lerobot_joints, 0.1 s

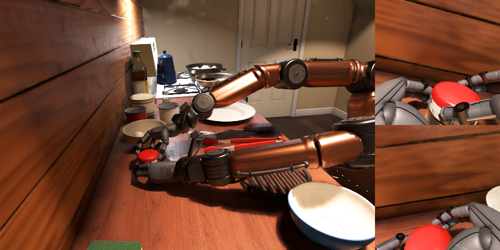R joints -9 80 -9 34 29 10 24, 806 2 54, 38 72 -58, 88 -48 -2, 55, tips 12 6 105, 20 73 106, 5 75 105, -8 34 52. L joints 10 91 45 29 9 10 -11, 804 15 21, 36 -83 -43, -93 -36 -8, 55, tips 13 -7 104, 21 -75 105, 6 -74 106, -9 -36 47. Torso joints 110. Camera 744 592 383, -8 -92 -39, -99 10 -4
{"right_j1.pos": -8.9, "right_j2.pos": 79.8, "right_j3.pos": -9.2, "right_j4.pos": 33.7, "right_j5.pos": 28.7, "right_j6.pos": 10.4, "right_j7.pos": 24.2, "right_grip.pos": 69, "right_thumb_x.pos": 12.3, "right_thumb_y.pos": 6.0, "right_thumb_z.pos": 104.6, "right_index_x.pos": 19.9, "right_index_y.pos": 73.2, "right_index_z.pos": 105.6, "right_middle_x.pos": 5.3, "right_middle_y.pos": 74.9, "right_middle_z.pos": 105.2, "right_ring_x.pos": -8.4, "right_ring_y.pos": 33.8, "right_ring_z.pos": 52.2, "left_j1.pos": 10.3, "left_j2.pos": 90.5, "left_j3.pos": 44.9, "left_j4.pos": 29.3, "left_j5.pos": 9.5, "left_j6.pos": 9.7, "left_j7.pos": -11.3, "left_grip.pos": 68, "left_thumb_x.pos": 13.4, "left_thumb_y.pos": -6.7, "left_thumb_z.pos": 104.4, "left_index_x.pos": 20.7, "left_index_y.pos": -75.3, "left_index_z.pos": 105.2, "left_middle_x.pos": 5.6, "left_middle_y.pos": -73.7, "left_middle_z.pos": 105.7, "left_ring_x.pos": -8.5, "left_ring_y.pos": -35.9, "left_ring_z.pos": 46.5, "t1.pos": 110.1}

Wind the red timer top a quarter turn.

{"right_j1.pos": -14.8, "right_j2.pos": 79.1, "right_j3.pos": -21.2, "right_j4.pos": 38.9, "right_j5.pos": 32.3, "right_j6.pos": 5.5, "right_j7.pos": 35.3, "right_grip.pos": 51, "right_thumb_x.pos": 13.5, "right_thumb_y.pos": 23.2, "right_thumb_z.pos": 103.5, "right_index_x.pos": 19.0, "right_index_y.pos": 65.7, "right_index_z.pos": 105.6, "right_middle_x.pos": 5.3, "right_middle_y.pos": 65.9, "right_middle_z.pos": 104.2, "right_ring_x.pos": -8.4, "right_ring_y.pos": 33.7, "right_ring_z.pos": 50.6, "left_j1.pos": 10.2, "left_j2.pos": 90.9, "left_j3.pos": 45.0, "left_j4.pos": 28.5, "left_j5.pos": 9.5, "left_j6.pos": 10.0, "left_j7.pos": -11.4, "left_grip.pos": 50, "left_thumb_x.pos": 12.6, "left_thumb_y.pos": -33.4, "left_thumb_z.pos": 99.7, "left_index_x.pos": 19.9, "left_index_y.pos": -63.1, "left_index_z.pos": 104.7, "left_middle_x.pos": 4.8, "left_middle_y.pos": -59.5, "left_middle_z.pos": 104.0, "left_ring_x.pos": -8.5, "left_ring_y.pos": -35.9, "left_ring_z.pos": 46.5, "t1.pos": 110.1}
